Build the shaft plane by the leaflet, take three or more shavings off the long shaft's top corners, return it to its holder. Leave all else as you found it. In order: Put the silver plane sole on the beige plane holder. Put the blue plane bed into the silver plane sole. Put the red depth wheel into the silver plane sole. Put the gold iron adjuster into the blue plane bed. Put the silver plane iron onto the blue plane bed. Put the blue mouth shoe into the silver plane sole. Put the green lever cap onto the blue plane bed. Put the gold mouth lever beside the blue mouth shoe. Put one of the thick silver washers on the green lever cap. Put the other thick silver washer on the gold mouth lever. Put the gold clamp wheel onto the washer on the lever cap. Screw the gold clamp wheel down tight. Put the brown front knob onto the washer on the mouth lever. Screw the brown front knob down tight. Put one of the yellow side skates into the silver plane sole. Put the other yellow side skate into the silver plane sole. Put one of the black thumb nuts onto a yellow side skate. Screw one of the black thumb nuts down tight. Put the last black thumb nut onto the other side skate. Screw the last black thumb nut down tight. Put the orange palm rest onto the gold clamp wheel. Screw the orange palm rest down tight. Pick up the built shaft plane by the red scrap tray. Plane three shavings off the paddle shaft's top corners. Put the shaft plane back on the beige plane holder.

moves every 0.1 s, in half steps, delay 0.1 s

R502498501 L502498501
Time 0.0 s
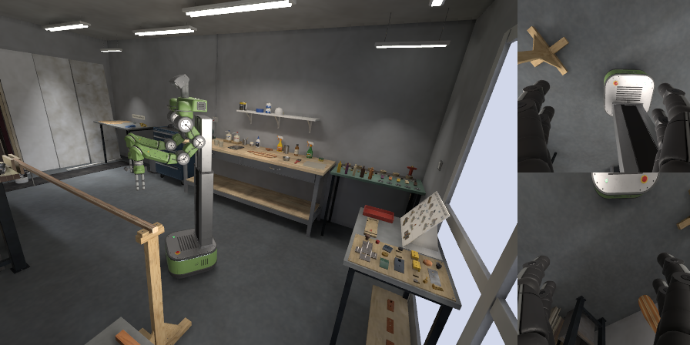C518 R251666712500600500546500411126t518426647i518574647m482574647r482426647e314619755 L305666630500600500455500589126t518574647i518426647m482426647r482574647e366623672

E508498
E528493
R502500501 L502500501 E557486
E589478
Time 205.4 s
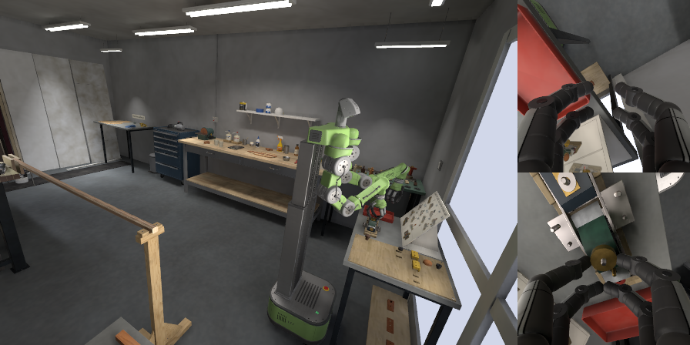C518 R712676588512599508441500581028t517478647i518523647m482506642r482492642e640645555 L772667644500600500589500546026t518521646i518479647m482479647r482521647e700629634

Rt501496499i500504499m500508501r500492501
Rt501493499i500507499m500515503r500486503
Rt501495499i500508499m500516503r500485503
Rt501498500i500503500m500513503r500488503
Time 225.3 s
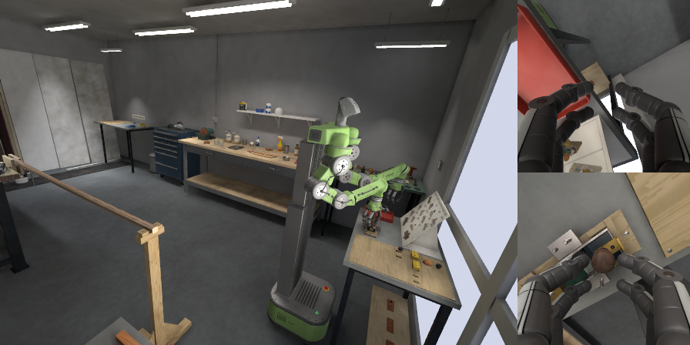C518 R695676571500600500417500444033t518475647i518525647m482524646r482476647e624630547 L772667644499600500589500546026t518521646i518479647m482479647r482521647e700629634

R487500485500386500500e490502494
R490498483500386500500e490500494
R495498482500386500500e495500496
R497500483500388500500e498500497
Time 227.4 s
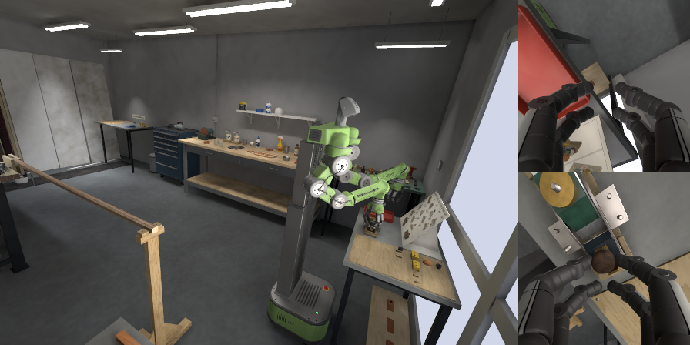C518 R694676565500600500548500412022t518481647i518519647m482511644r482491644e621629546 L772667644499600500589500546026t518521646i518479647m482479647r482521647e700629634

R495498515500602500500
R498498517500610500500
R501500518500614500500
R504500516500614500500
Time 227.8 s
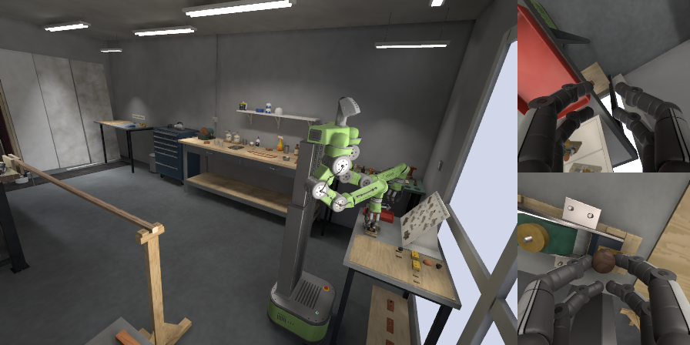C518 R694676568500600500472500404022t518481647i518519647m482510643r482492644e622633546 L772667644500600500589500546026t518521646i518479647m482479647r482521647e700629634

R508498514500614500500e515504505
R510498510500614500500e515496505
R511500507500612500500e516500504
R514500504500612500500e517502506
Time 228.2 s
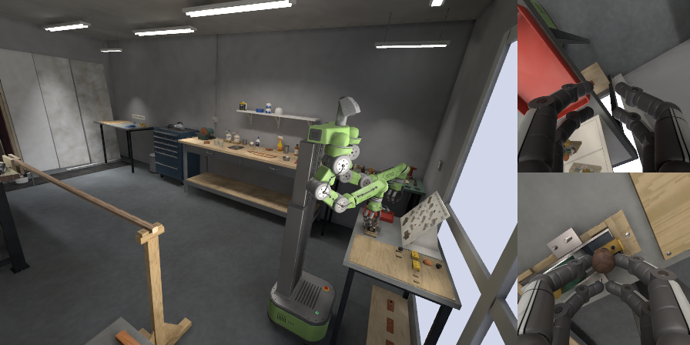C518 R696676571500600500409500459022t518481647i518519647m482510643r482492643e625635548 L773667644500600500589500546026t518521646i518479647m482479647r482521647e700629634

R514498501500614500500e516498504
R514498497500616500500e515500503
R515500494500614500500e515500503
R513500490499614498500e512500500
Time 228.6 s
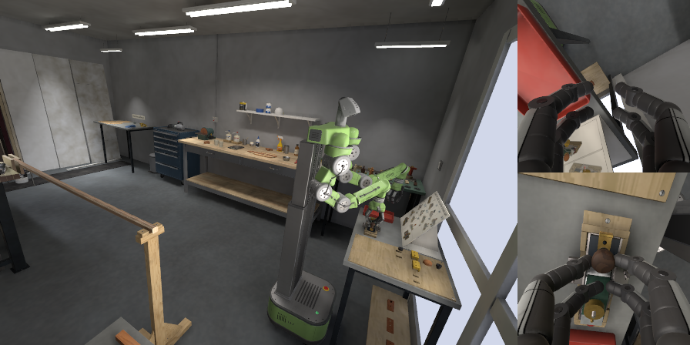C518 R700676571500600500409499542022t518481647i518519647m482510643r482492643e629635549 L772668644500600500589500546026t518521646i518479647m482479647r482521647e700629634

R509498488499614498500e509502499
R505498485500614500500e508504498
R504500484500614500500e505500497
R499500482500614500500e500498496
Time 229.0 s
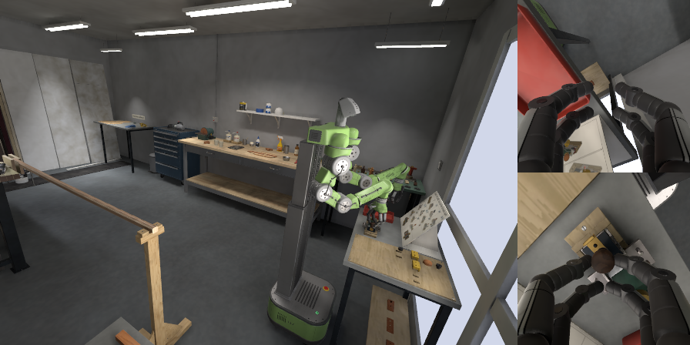C518 R702676568500600500474500596022t518480647i518519647m482510643r482492643e631636549 L772667644500600500589500546026t518521646i518479647m482479647r482521647e700629634

R495498482500612500500e497500495
R493500483500614500500e494502494
R489500485499614498500e491500496
R486498487499614498500e488500495
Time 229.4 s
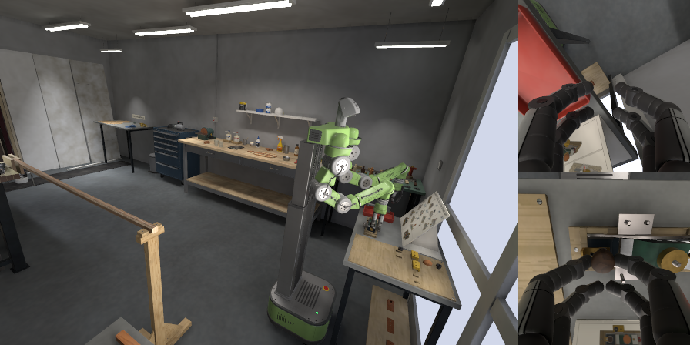C518 R702676565500600500556500583022t518480647i518519647m482510643r482492643e630636548 L772667644499600500589501546026t518521646i518479647m482479647r482521647e700629634

R482500489500614500500e486502496
R482500492500614500500e486500496
R479500496500614500500e487504498
R481500499500606500500
